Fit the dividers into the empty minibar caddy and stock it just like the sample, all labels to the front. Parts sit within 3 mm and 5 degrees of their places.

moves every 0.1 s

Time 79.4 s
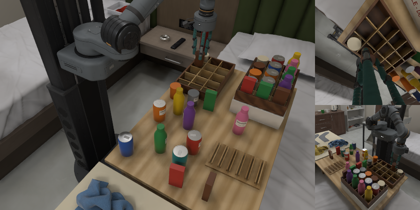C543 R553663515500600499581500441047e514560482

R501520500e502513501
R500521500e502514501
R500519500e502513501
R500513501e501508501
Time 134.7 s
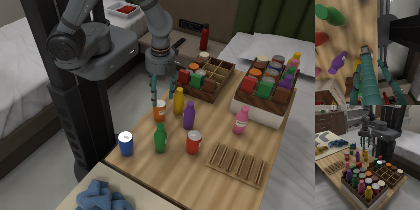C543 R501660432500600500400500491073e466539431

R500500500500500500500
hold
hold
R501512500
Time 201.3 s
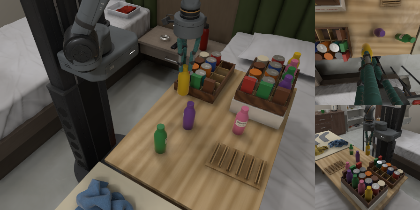C543 R526633447500600500518500402026e473537435

R532476535499477500500
R535486539500474500500
R537492540500473500500
R537495540500473499500
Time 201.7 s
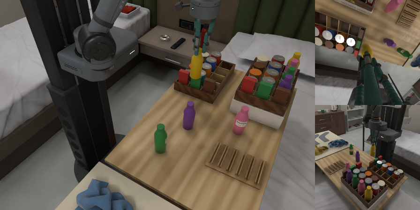C543 R541625463499600499553500415026e488539443

R536496541500473499500
R536496541501473499500
R537497540501473499500
R537497539500473499500e535519531
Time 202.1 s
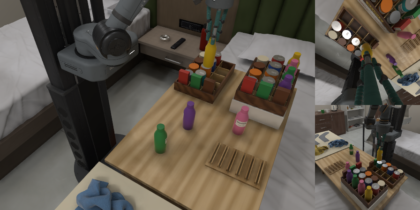C543 R555624478499600500579501439026e505545456

R536497540500473499500
R535498540500473499500
R536501540500473498500
R536508539500474498500
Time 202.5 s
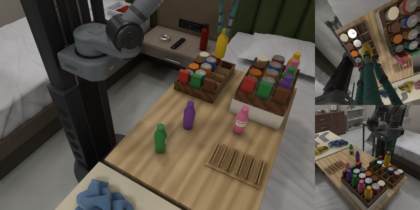C543 R573623497499600499598501481026e522554472

R533517537501476499500
R527530530500480499500
R521539521500485498500
R512537511501491498500
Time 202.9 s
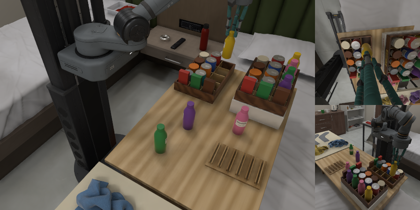C543 R586635511499600499599501512026e533566486

R505529503
R501516500e502511497
R499505500500500500500
R499500500
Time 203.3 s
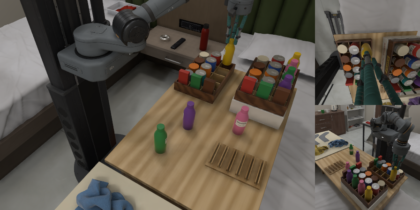C543 R587643512500600500599500515026e534571485

hold
R500501499
R500507500
R500513501499500499500
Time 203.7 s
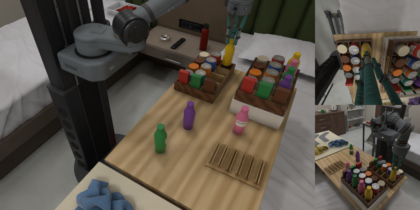C543 R587644512500600500599500515026e534571486

R500518501
R500520499
R501521499
R500519500
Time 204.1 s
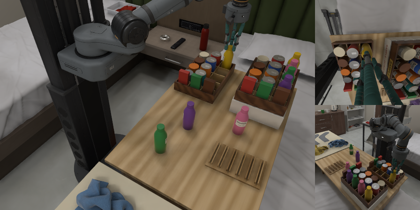C543 R587653512501600499599499515026e535575486

R500512500
R499505500
hold
R500501500500500500512
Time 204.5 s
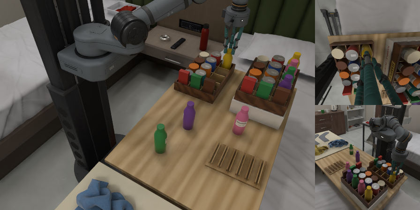C543 R587657512501600499599499515026e535577485

hold
hold
hold
hold
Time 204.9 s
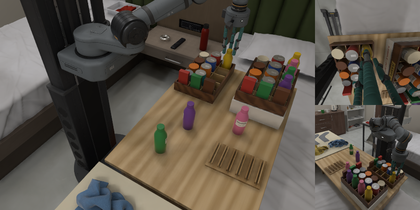C543 R587657512501600499599499515038e535577485

hold
R500488500
R500474498
R499463491
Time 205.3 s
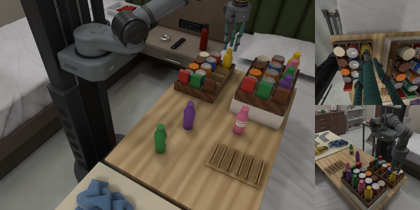C543 R587650511501600499599499515038e534574485

R498459481
R498466466500501500500
R497478454500502501503
R496489448e493488464
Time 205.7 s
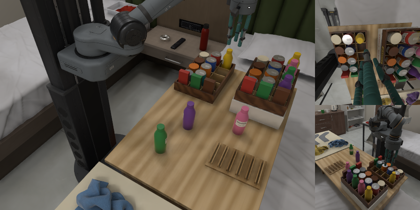C543 R586637495501600499599499513040e531564476

R496495447500501501504e493492463
R497499447e491494463
R497501447500502500500
R497502446
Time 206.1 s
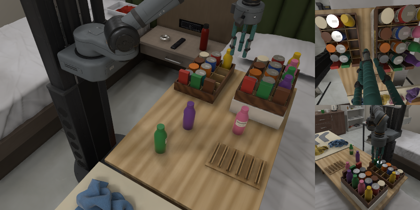C543 R584637472501600499599499511042e527560459

R496502446500502501500
R496502447500502501503
R497501447
R497501446500501500500
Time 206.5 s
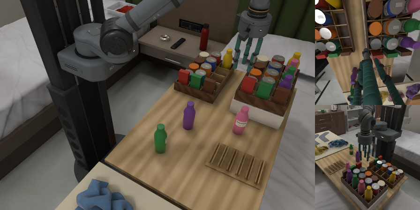C543 R582637452501600499600499510045e523558445

R496502446500502500500
R497504447
R497507447500501501503
R497513449500502501500
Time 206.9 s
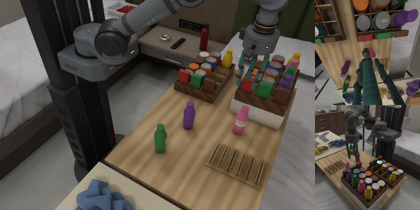C543 R580640425500600500600500507048e522559432

R498519454e499514474
R498523468
R499524483
R500515495
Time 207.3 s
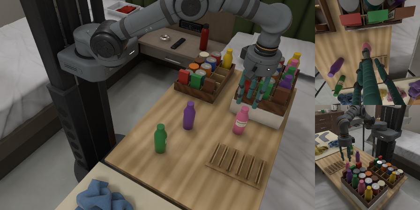C543 R579649413499600500600501506048e522565424

hold
R500499500499501499500
hold
hold
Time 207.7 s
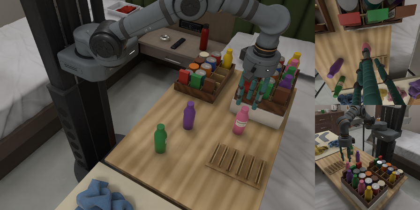C543 R579649413500600499600500505048e522565423

hold
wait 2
R500501501
hold
hold
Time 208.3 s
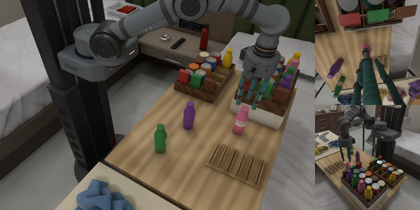C543 R579650413500600499600500505048e522565424

hold
R500508499
R500517499
R500521499
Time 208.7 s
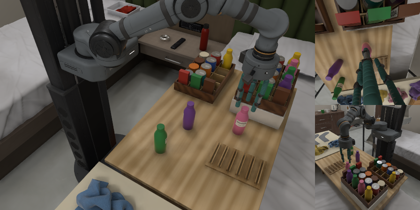C543 R579652413500600499600500505048e523566423

R500519500500499500460
R500511500500500500460
R500504500500500500460
R501501500500500499460
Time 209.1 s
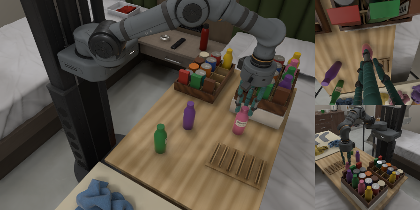C543 R579659413500600499600500506033e523569423

hold
R500500500500500500500
hold
hold
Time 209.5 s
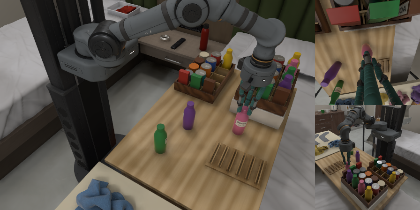C543 R579659413500600499600500506026e523569423

R500486500
R499471502500501500500
R497458507500504500500
R494452513500508500500
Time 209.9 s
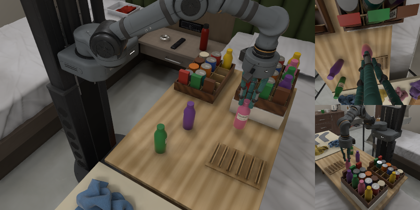C543 R579648414500600500600500503026e521563424

R491454522500513500500
R487460530500519501500
R483468538500524501500e483481518
R481474544500527500500
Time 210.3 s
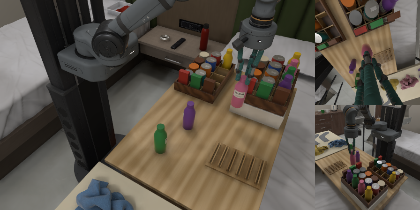C543 R574631427501600499597499476026e515553431

R480481547501529500500
R482486549501531501500
R487491551501532501500
R492495553501532501500
